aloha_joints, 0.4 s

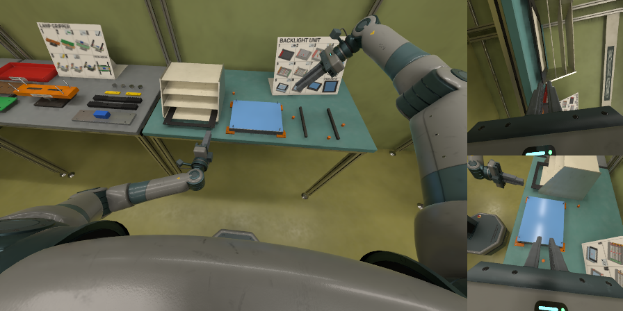R joints 85 28 -80 41 -64 85 -80, 802 -227 209, 0 59 -81, 100 0 0, 20. L joints 22 39 -69 114 -52 -67 2, 618 181 38, 99 0 -10, 10 0 99, 11. Torso joints 777. Base. Head 6 57. Camera 125 7 638, 54 5 -84, 10 -100 0
[0.387, 0.677, -1.211, 1.993, -0.904, -1.173, 0.039, 0.09, 1.486, 0.497, -1.390, 0.711, -1.109, 1.477, -1.388, 0.15, 0.777, 0.000, 0.000, 0.000, 0.099, 0.999]

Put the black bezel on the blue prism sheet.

[0.350, 0.899, -1.167, 1.969, -0.929, -1.033, 0.253, 0.11, 1.486, 0.496, -1.391, 0.709, -1.110, 1.476, -1.389, 0.15, 0.777, 0.000, 0.000, 0.000, 0.097, 0.997]
